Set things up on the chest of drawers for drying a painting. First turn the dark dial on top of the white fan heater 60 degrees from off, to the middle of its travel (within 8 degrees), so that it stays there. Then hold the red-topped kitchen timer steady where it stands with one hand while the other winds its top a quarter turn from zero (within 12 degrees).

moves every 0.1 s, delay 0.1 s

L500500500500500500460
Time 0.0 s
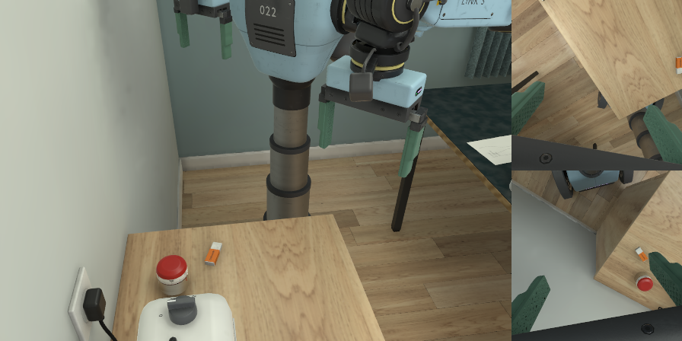C535 R473581475500600500578500437110e431503532 L536585377500600499422500562110e600542416

L495502498499498500460
L487506494496495501460
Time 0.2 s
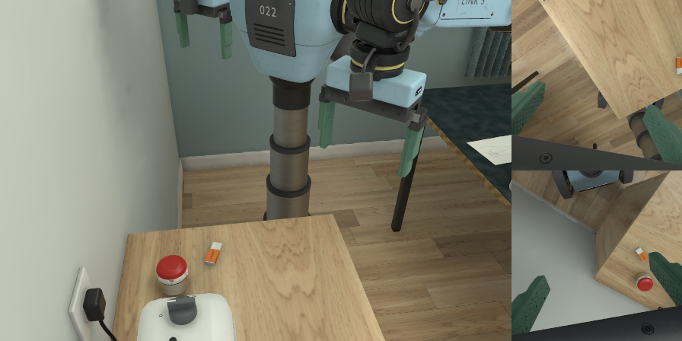C535 R473581475500600500578500437110e431503532 L536585377500600499421500562102e600542416

L473511487492491502460
L460516481488487503472
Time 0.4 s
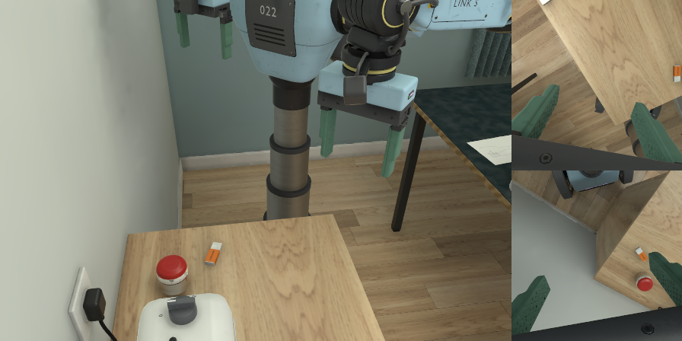C535 R473581475500600500578500437110e431503532 L532587375499600495418502558073e598542415

L452519477486484504500
L449519475485482504500e460494492
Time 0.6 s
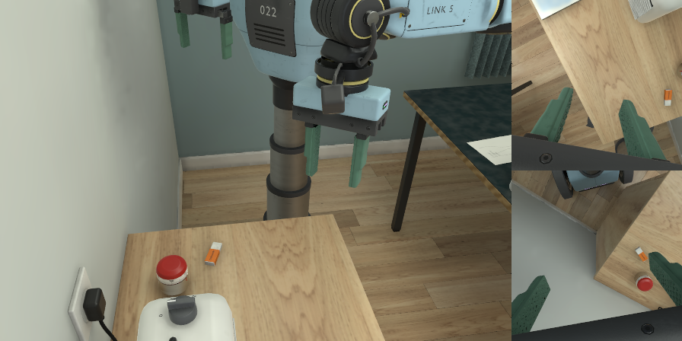C535 R473581475500600500578500437110e431503532 L522591371498599485412505548052e593542413

L449519475484482504500
L450519476484483504500
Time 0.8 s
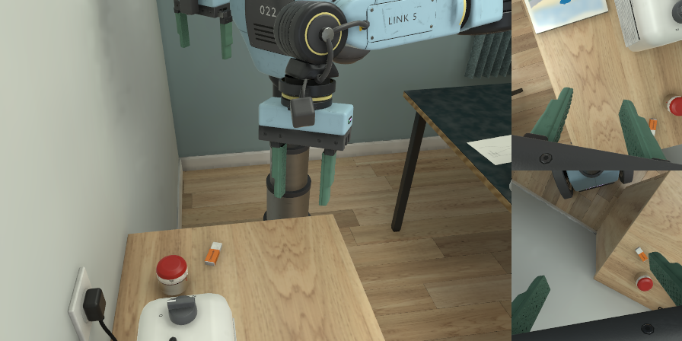C535 R473581475500600500578500437110e431503532 L508596364498596471405507532052e578540410

L450520476484483505500
L450519475484482505500
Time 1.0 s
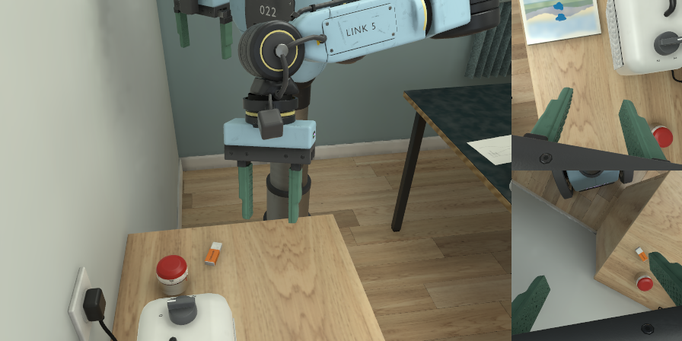C535 R473581475500600500578500437110e431503532 L498600359499592460402507518052e567542409

L450518476484482505500e439511504
L451518477484483504500e435517509
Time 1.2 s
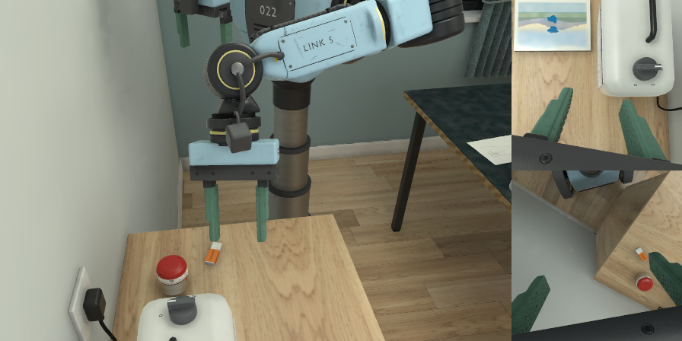C535 R473581475500600500578500437110e431503532 L489603355501588453400505507052e560543409

L460514481487486503500e444519512
L472510487491490503500
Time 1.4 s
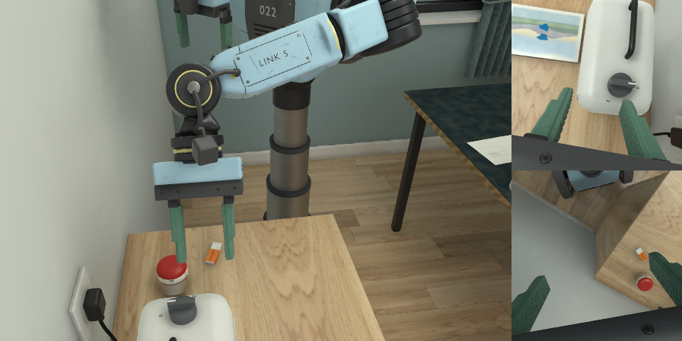C535 R473582475500600500578500437110e431503532 L477608349506582443400502492052e540549412

L485505492494495502500
L495502497497498501500
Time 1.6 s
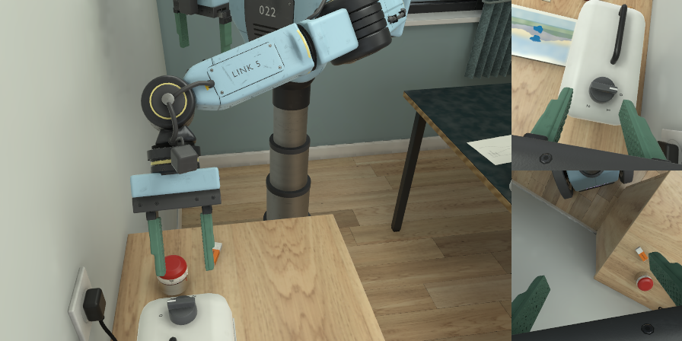C535 R473582475500600500578500437110e431503532 L474609348508580440401501488052e537551414

hold
hold
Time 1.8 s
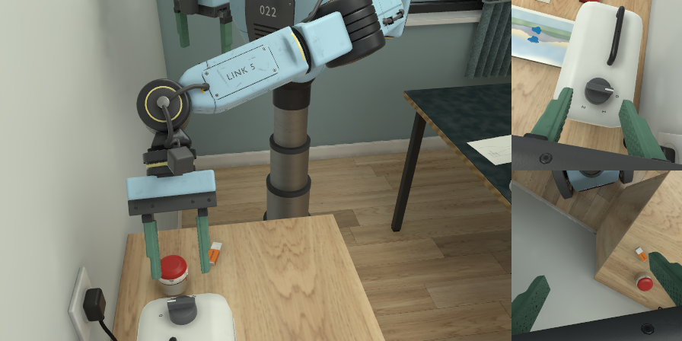C535 R473581475500600500578500437110e431503532 L473609347508579439401500487052e534552414

L500503496
L500508492
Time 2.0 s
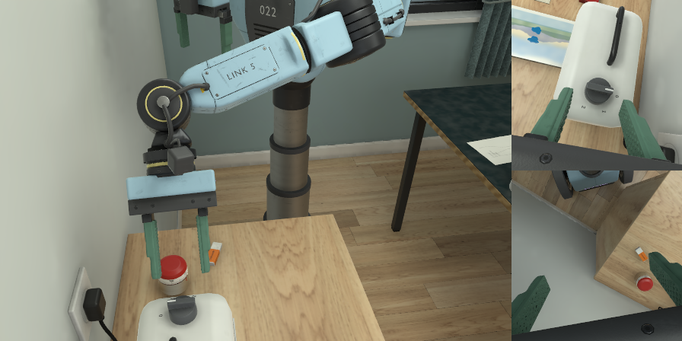C535 R473581475500600500578500437110e431503532 L473609347508579439401500487052e535552414

L500515488
L501519485
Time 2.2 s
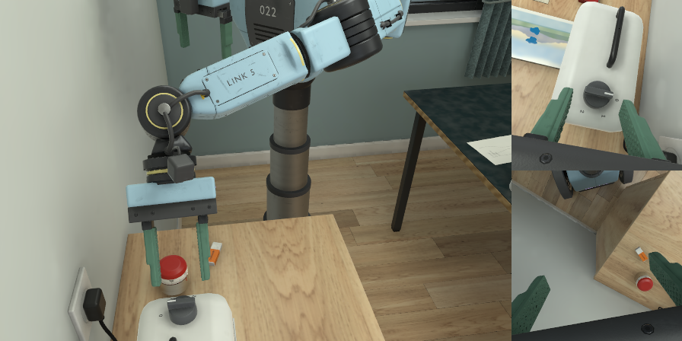C535 R473581475500600500578500437110e431503532 L473612345508579439401500487052e534554414

L501517488
L501512492
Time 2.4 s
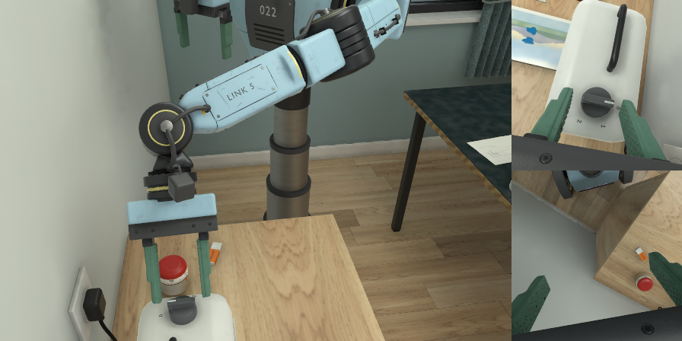C535 R473582475500600500578500437110e431503532 L474617341508579439401500487052e531559415

hold
L500501499
